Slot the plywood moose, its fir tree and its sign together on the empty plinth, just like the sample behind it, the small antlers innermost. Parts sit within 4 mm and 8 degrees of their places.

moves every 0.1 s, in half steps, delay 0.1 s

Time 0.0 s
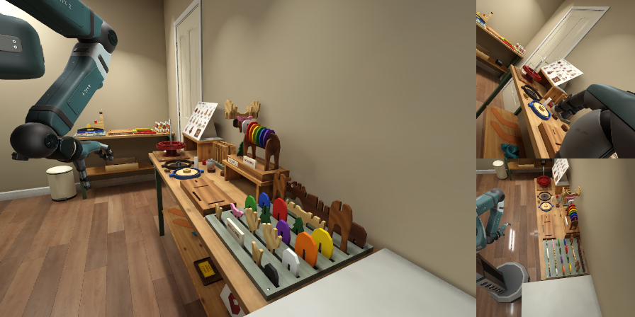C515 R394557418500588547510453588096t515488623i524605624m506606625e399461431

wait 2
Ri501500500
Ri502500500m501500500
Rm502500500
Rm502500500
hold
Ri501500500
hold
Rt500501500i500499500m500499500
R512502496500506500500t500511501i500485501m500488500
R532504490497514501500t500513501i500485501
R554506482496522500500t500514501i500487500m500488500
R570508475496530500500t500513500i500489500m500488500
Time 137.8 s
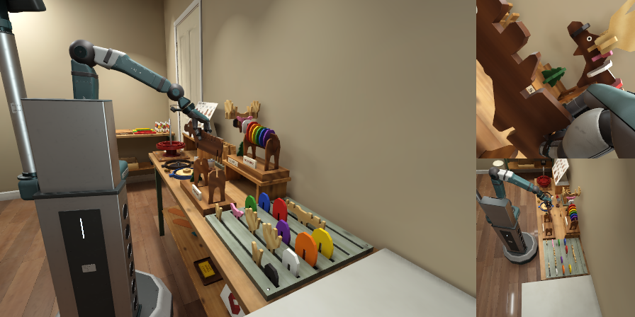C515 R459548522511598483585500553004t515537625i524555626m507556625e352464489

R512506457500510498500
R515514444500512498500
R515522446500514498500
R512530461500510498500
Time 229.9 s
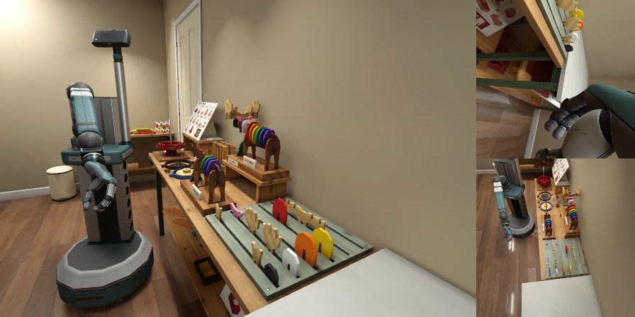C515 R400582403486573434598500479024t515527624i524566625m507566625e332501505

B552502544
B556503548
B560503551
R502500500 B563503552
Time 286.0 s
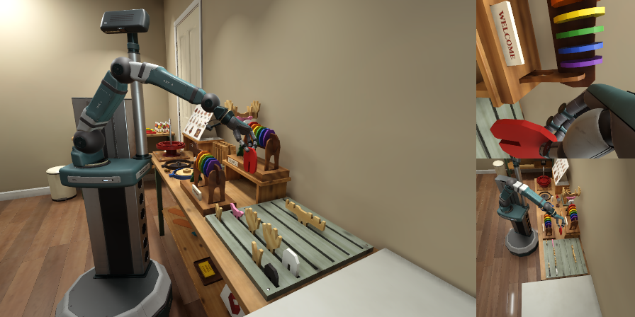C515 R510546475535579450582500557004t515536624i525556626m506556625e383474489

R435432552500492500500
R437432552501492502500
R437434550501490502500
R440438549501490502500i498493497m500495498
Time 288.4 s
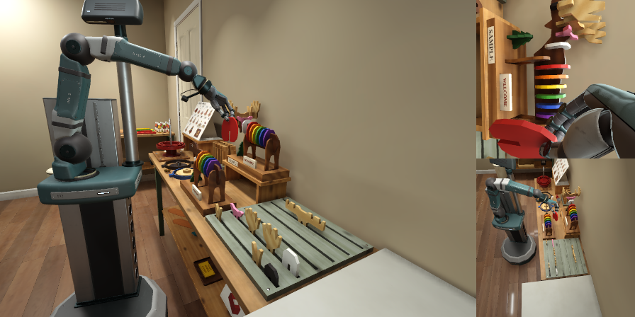C515 R493521487551579466554501584004t514536624i524555626m507556625e371465449

Rt503511496 B570504555
B571504556
B571504555
B571504555
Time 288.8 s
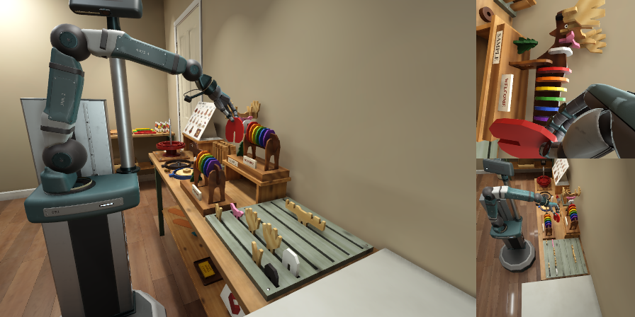C515 R498521482556579475540501592004t515536624i524555626m507556625e384465424

B571504556
B569504554
B567504552
B564503549
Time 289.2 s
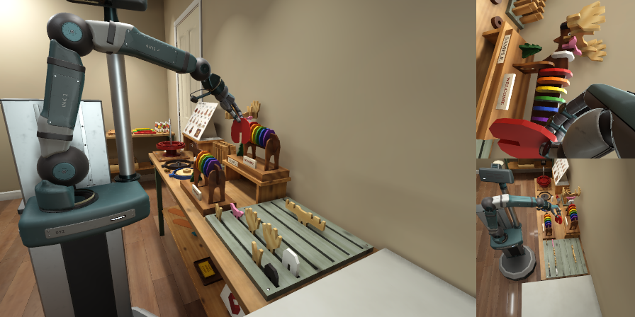C515 R504521479559579486523501597004t515536624i524555626m507556625e402465402

B559503546
B555503544
B550503539
B545502533
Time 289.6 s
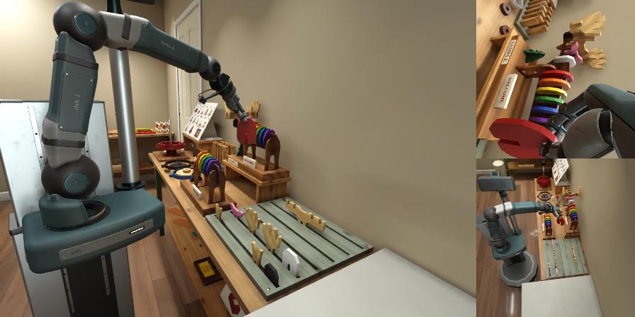C515 R509521477561579494509501600004t515536624i524555626m507556625e419465387

B539502528
B532501525
B525501519
R500498500 B519501514
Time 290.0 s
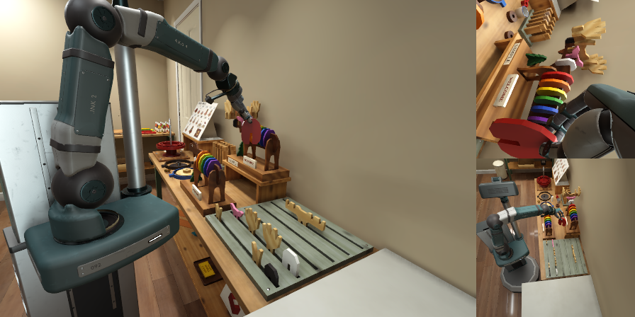C515 R513521476561579500500501600004t515536624i524555626m507556625e430465378

B512501509
B505501505
R497500501 B500501510
B499501523
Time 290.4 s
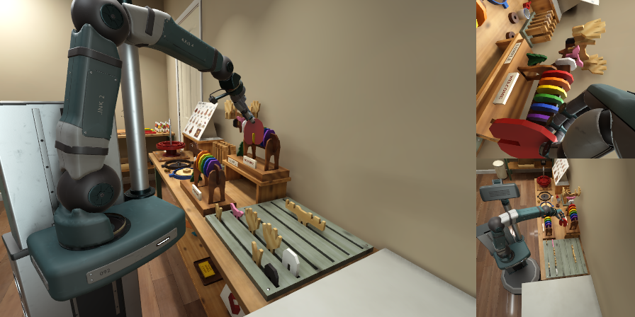C515 R515521475561579501498501600004t515536624i524555626m507556625e432465377

B500501540
R499500502 B500501553
B500501562
B500501568
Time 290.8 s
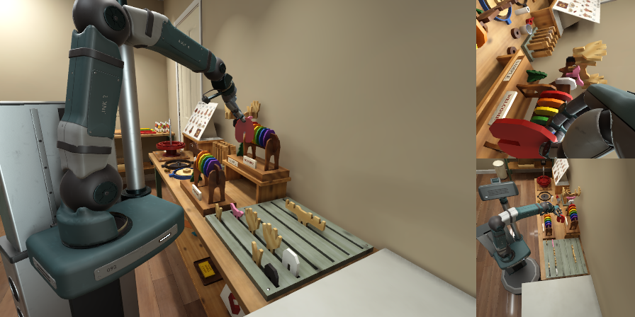C515 R501521487560579508485501599004t515536624i524555626m507556625e431465380

B500501571
B499501570
B499501566
Rt501511497i499494498 B499501558
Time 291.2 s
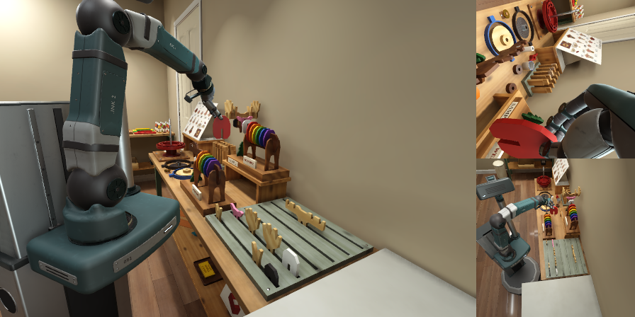C515 R475521504557579521465501594004t515536624i524555626m507556625e430465384

B500501548
B500501534
B499501518
R502500499
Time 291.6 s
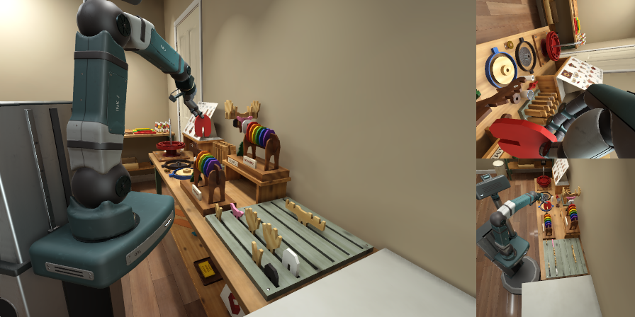C515 R457521511554579528453501588004t515536624i525555626m507556625e429465386

hold
hold
hold
R499498498
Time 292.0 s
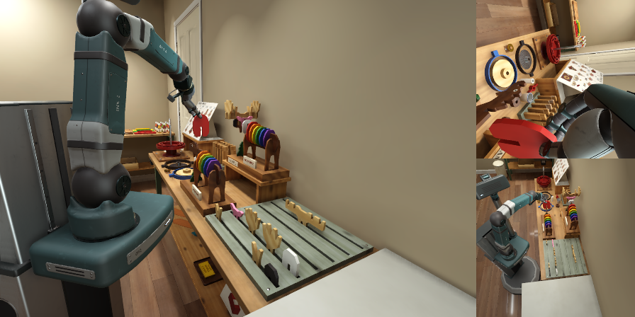C515 R457522511554579528453501588004t515536624i525555626m507556625e428465386

hold
hold
hold
R504518498501502502500 B500500500
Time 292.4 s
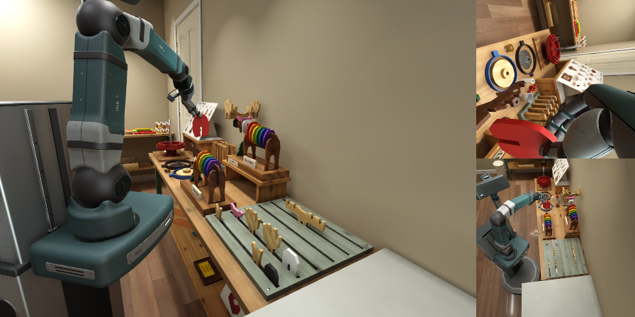C515 R457521511554579528453501588004t515536624i525555626m507556625e428465386

R506538494501504502500
R508550493502504504500
R506554494504504503500
R504550495
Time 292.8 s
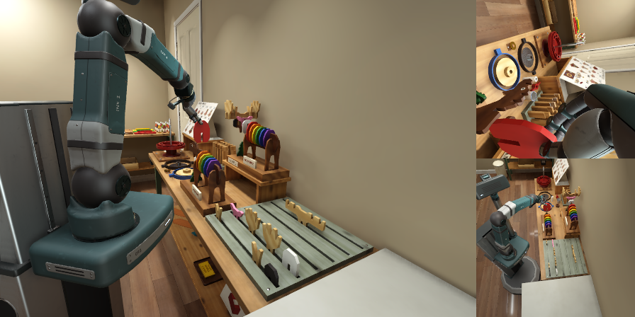C515 R458531510553580528455498589004t515536624i525555626m507556625e429466387

R504538498501502502500
R504520498
R501506497
R499500498
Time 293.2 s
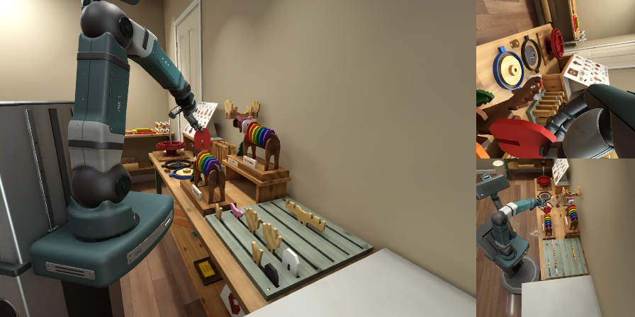C515 R459537510553580528456498590004t515536624i525555626m507556625e429466388

hold
hold
R499502498502500499500
R499506498
R499510498502500499500
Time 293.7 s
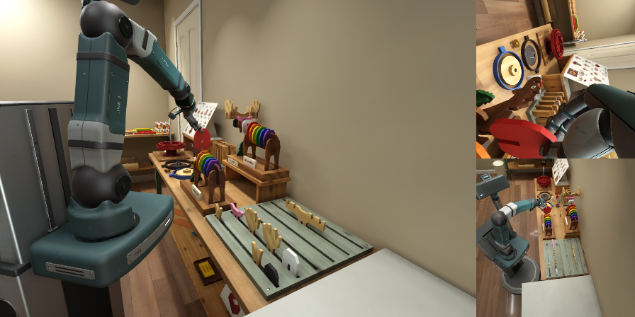C515 R459537510553580529456497590004t515536624i525555626m507556625e429466388

R500514500
R500516500
R500516500
R500520500
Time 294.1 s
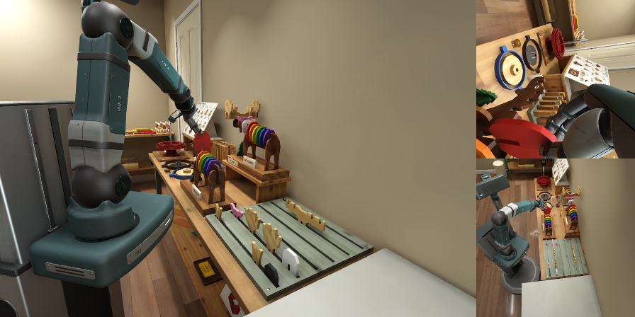C515 R459541510553579529456497590004t515536624i525555626m507556625e429466389

R499524498
R499526498
R500526500
R500526500t502512496
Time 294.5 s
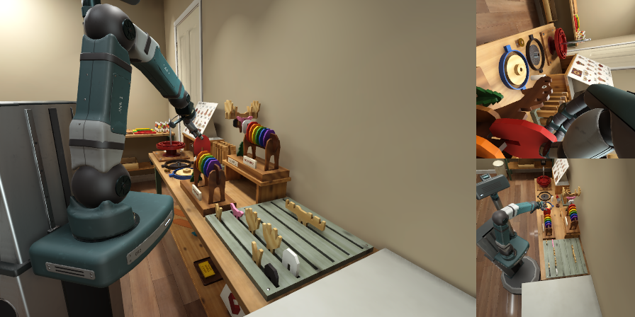C515 R459546510553579529456497590004t515536624i525555626m507556625e430466391

R500526500
R499522498
R499518498
hold
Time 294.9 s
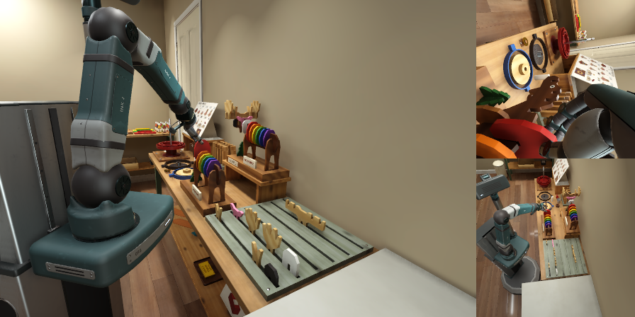C515 R459551509553580529456497590004t515537624i525555626m507556625e430467393

R500502500
hold
hold
R500510500
R500522500
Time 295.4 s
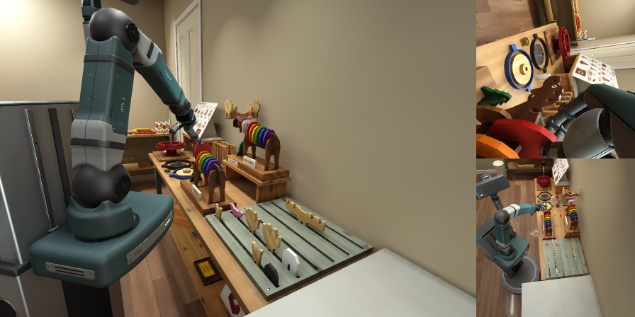C515 R459553510553579529456497590004t515537624i525555626m507556625e430467394

R500528500
R500526500
R499522498
R499516498t502508498i499495499m499496499
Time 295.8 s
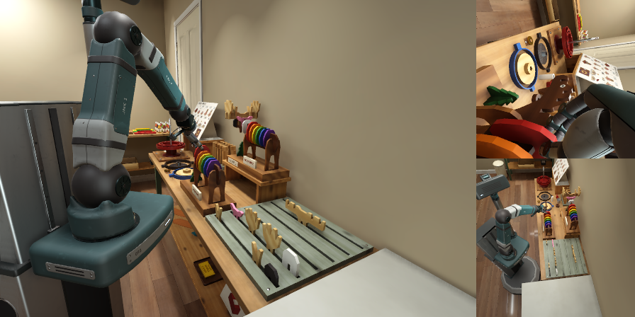C515 R459558510553579529456497590004t515537624i525555626m507556625e431468396

R500510500t501503499i499498499m500499499
Rt500499500i500501500m500501500
Rt500497500i500503500m500503500
Rt500496500i500505500m500505500
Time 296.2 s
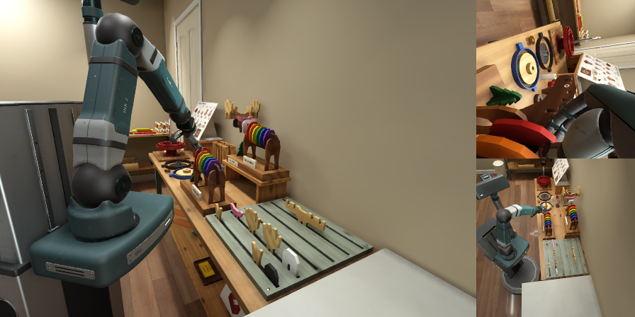C515 R459560510553579529456497590008t515534625i525557626m506558626e431468397

Rt500496500
Rt500498500i500504500
hold
Ri499501500
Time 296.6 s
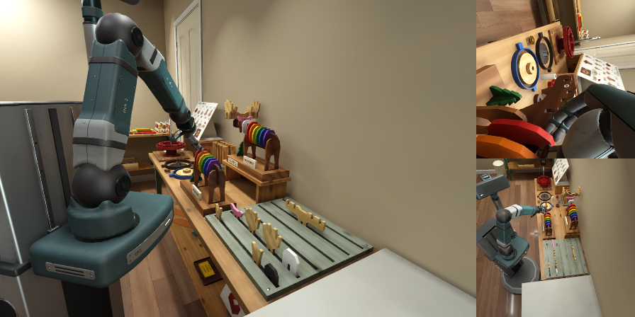C515 R459560510553579529456497590016t515531625i524562626m507562626e431468397

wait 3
R499496498t500496500i500504500m500504500
R500478500
R504460503
R526460513500504500500
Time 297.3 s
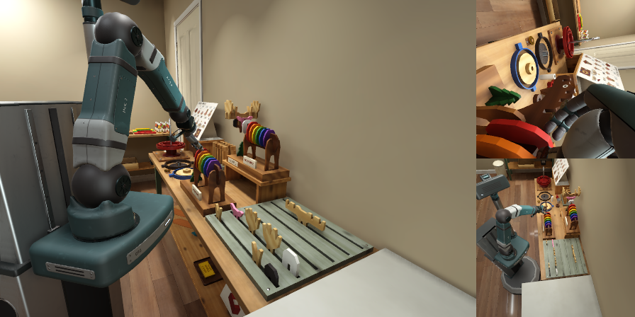C515 R459556510553579529456497590022t515528625i524566626m507565626e431468395

R551474527500508500500
R570504537497510499500
R578530535497512499500
R579546516499512498500
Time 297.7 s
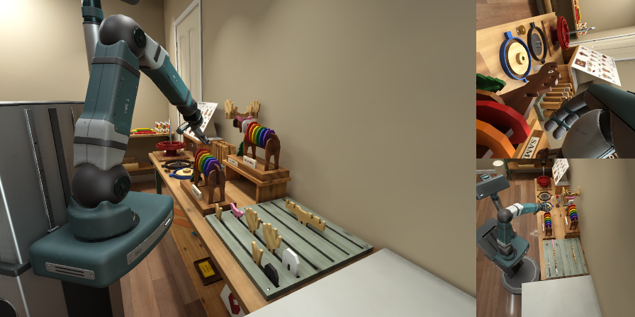C515 R470554516555580524462498592024t515527625i524566626m507566626e435471403

R579552495499512498500
R574552473499514498500
R565550460499512498500
R553546455499512498500
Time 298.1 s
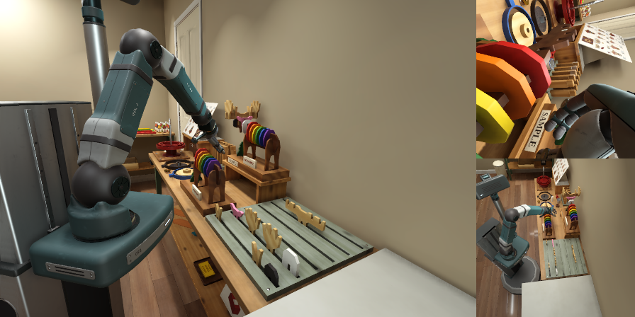C515 R487565513558580518471499596024t515527625i524566626m507566626e441474408

R543536458499510498500
R524520473
hold
hold
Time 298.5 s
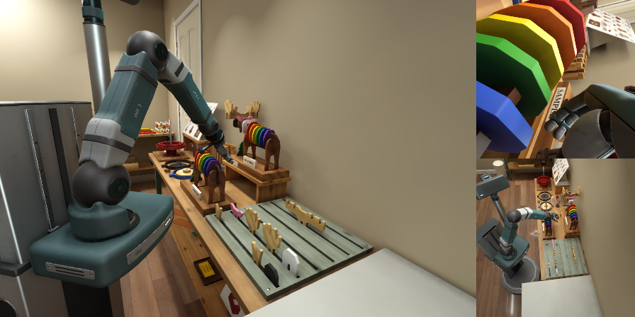C515 R494572506559579515476500597024t515527625i524566626m507566626e443474408

R502500499
hold
hold
B499500498
B496500492
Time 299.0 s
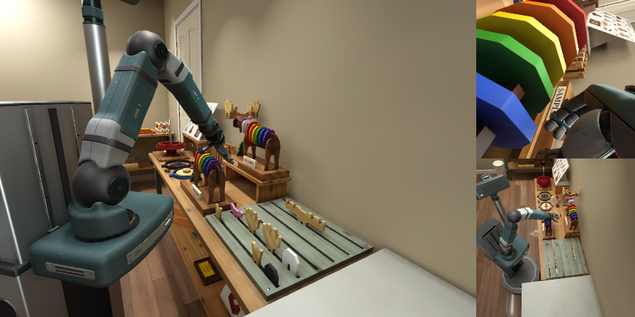C515 R494572506559579514476500597024t515527625i524566626m507566626e443474408

B491500484
B486500476
R499498498 B482500469
B477501461
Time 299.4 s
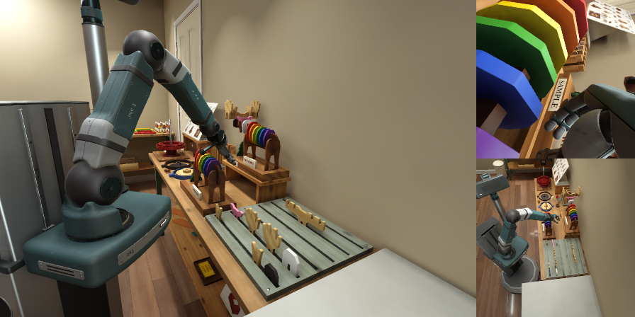C515 R498572501560579510483500599024t515527625i524566626m507566626e439474406

R502500499 B473501454
B470501448
B467502442
B463502435
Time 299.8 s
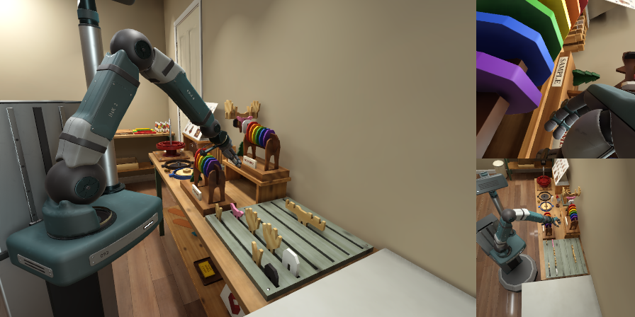C515 R505572489561579500499500600024t515527625i524566626m507566626e432474405

R501498499 B460502431
B458503426
R501500499 B457503422
B456503421
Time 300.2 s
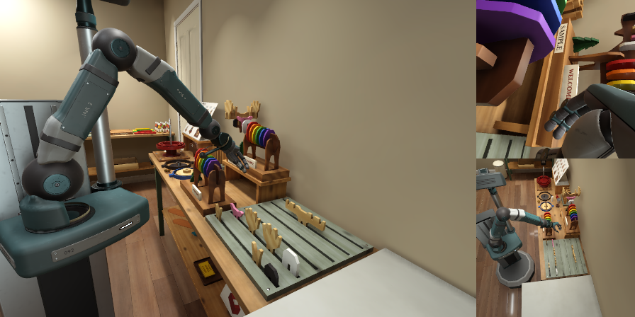C515 R511571470560579486522500598024t515527625i524566626m507566626e421474405

B455504419
B454504418
B454504420
B455504422
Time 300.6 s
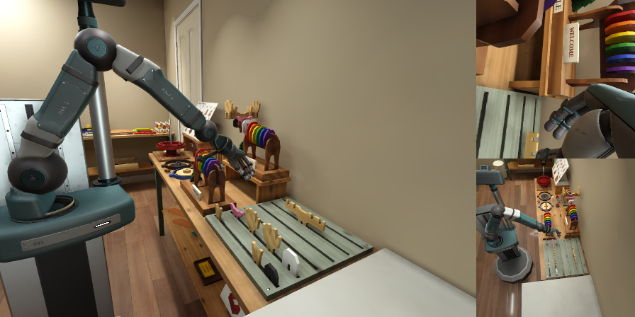C515 R512571448554579472546500589024t515527625i524566626m507566626e409474407

B456504423
B458503427
B460503430
B463503433
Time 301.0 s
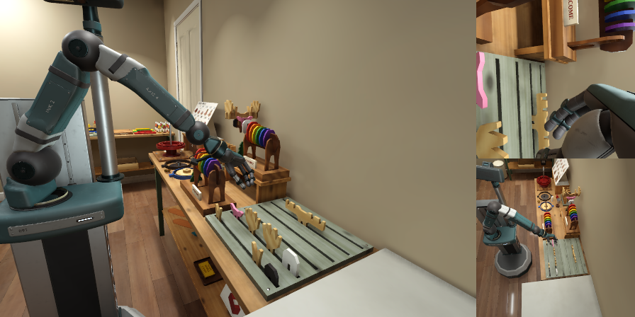C515 R509571429547579460565500576024t515527625i524566626m507566626e399474413

B465503439
R500500500 B468502446
B472502452
B477502458
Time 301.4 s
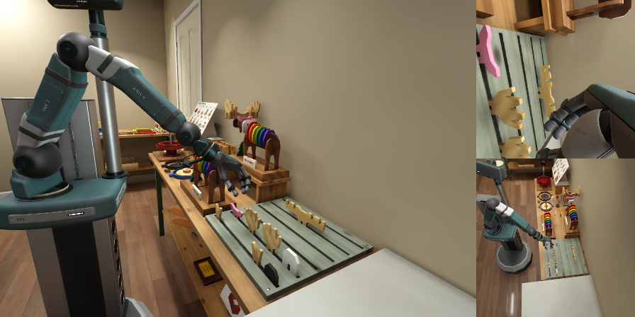C515 R503571415539579453577500564024t515527625i524566626m507566626e392474418

B481502466
R500500500 B485501475
B489501483
R500500502 B494501490
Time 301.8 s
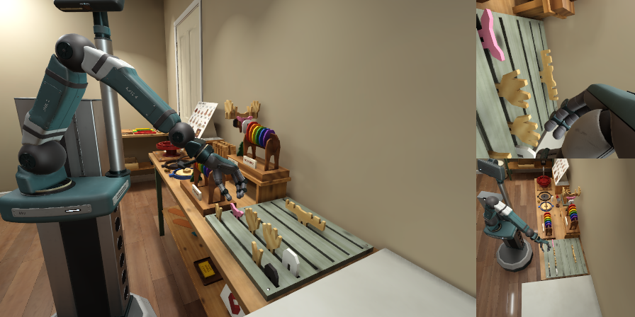C515 R500571409535579450582500557024t515527625i524566626m507566626e389474422

hold
hold
hold
hold
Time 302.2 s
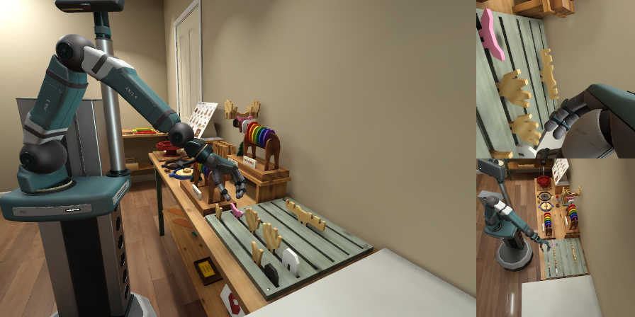C515 R499572409535579450582500557024t515527625i524566626m507566626e389474422

hold
hold
hold
hold
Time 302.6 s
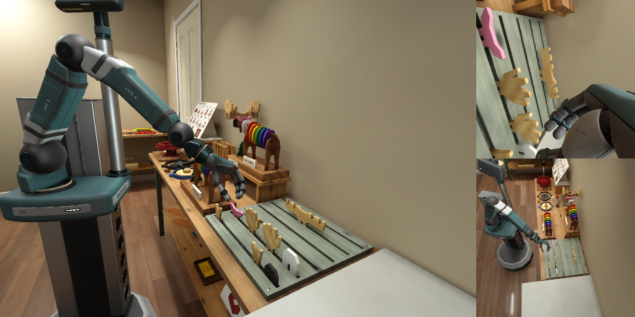C515 R499572408534579450583500556024t515527625i524566626m507566626e389474422

R520506487500502500500 B500500500
R543512474500504500500
R560518465500506500500
R569520460500506500500
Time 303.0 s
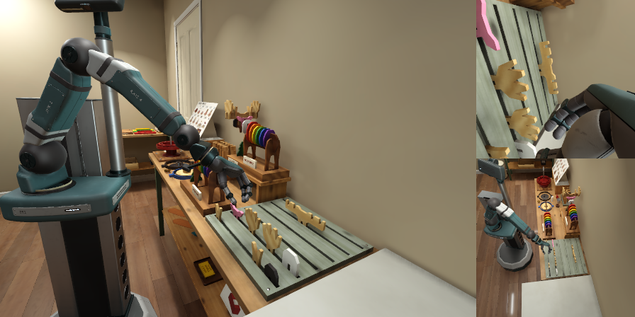C515 R507574404533579449584500554024t515527625i524566626m507566626e396478420

R574520455500506500500
R580522452500506498500
R580524452500506498500
R576528453500506498500
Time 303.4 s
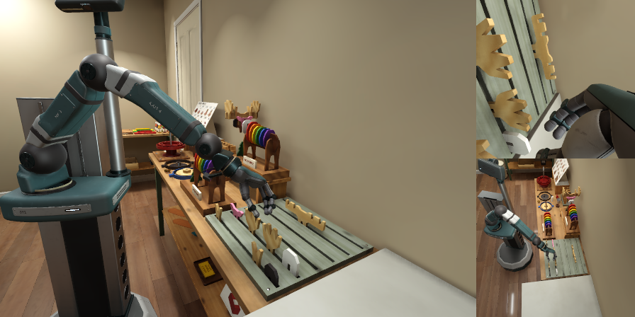C515 R524579393530580447587500550024t515527625i524566626m507566626e410490416

R573534457500504498500
R565540462500504498500
R545546473
R524546486
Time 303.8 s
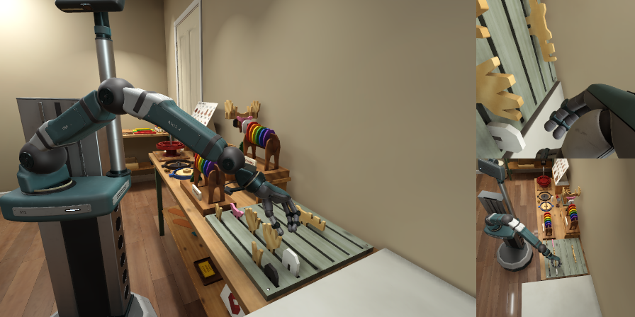C515 R538588385528580447588500547024t515527625i524566626m507566626e420505412

R509528495
R502510500500500500500
hold
hold
R500522500
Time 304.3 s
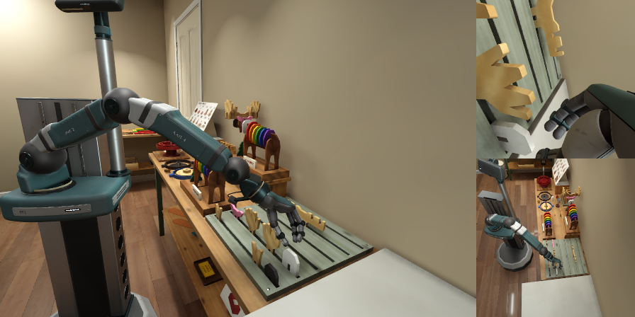C515 R539592385529580446588500547024t515527625i524566626m507566626e422508411

R500542500
R500548500
R500538500
R498522500
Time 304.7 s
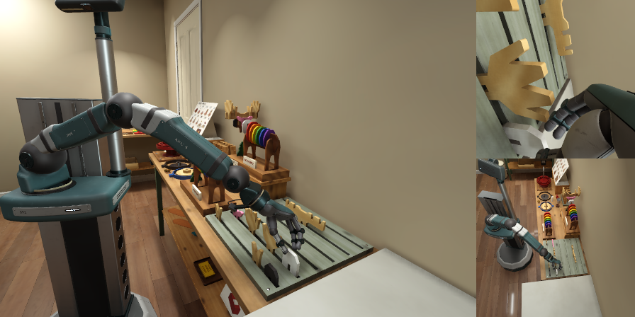C515 R539600385528580446588500547024t515527625i524566626m507566626e425513411

hold
hold
hold
Rt500506500i500493500m500494500
hold
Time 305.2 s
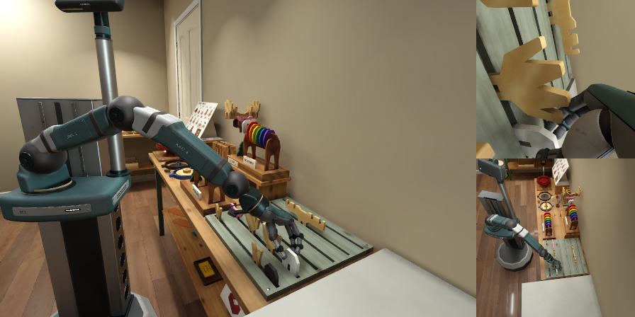C515 R539602385529579446588500547023t515528625i524566626m507566626e425513411

Rt500506500i500493500m500494500
Rt500505500i500493500m500494500
Rt500505500i500493500m500494500
Rt500505500i500492499m500494499
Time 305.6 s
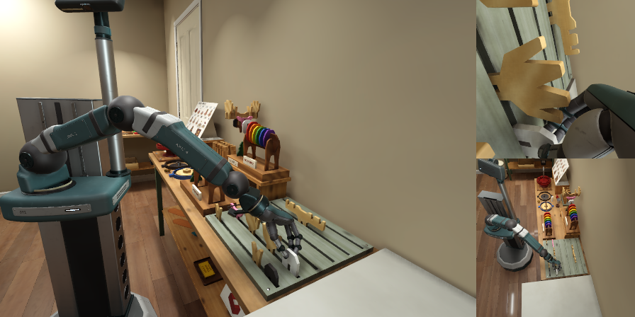C515 R539602385529579446588500547008t515535625i524557626m507558626e425513411

Rt500502499i500496499m500498499
R500500500t501507497i499496498m500498498
Rt501511496i498495498m499497498
Rt501513496i498493497m499496498
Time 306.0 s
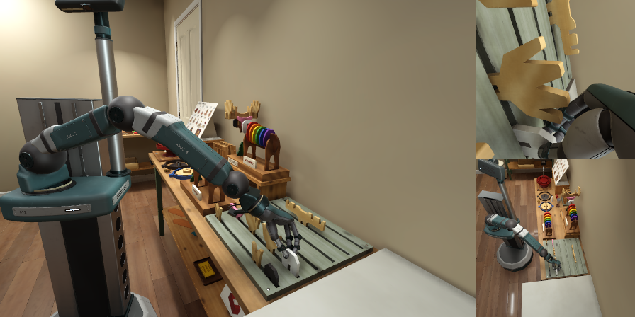C515 R539602385529579446588500547005t515535625i525555626m507556625e425513411

hold
Rm500495498
hold
hold
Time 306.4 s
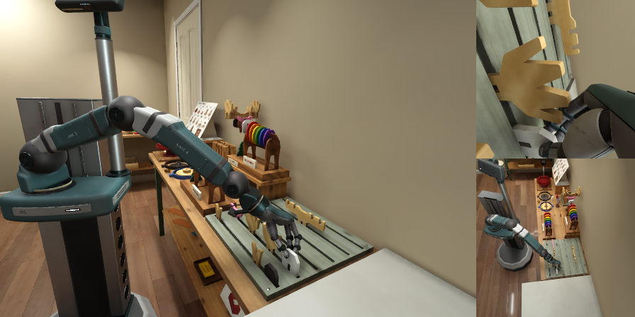C515 R539602385529579446588500547004t515536624i525555626m507555625e425513411

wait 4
R500490500
R500470500
R498448500
R498430502
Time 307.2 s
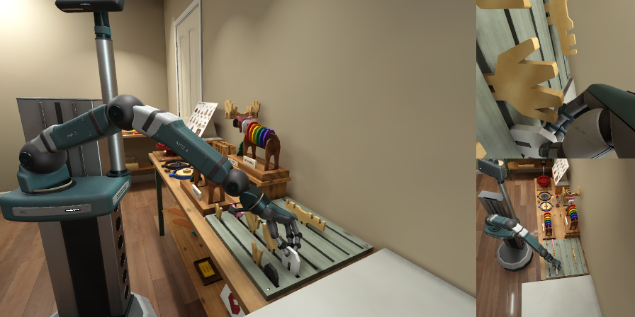C515 R539597385529579446588500547004t515536624i525554626m507555625e423510411

R497416505
R493404507
R486402512500498500500
R477406522
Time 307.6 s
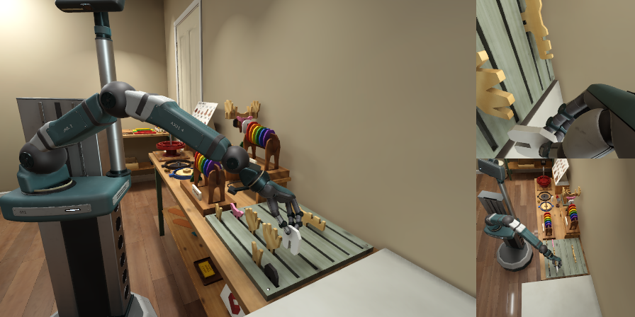C515 R538578386529579447588500548004t515536624i525554626m507556625e417500413

R470412531500496500500
R461418540500494500500
R456422545500494500500
R454422547500494502500
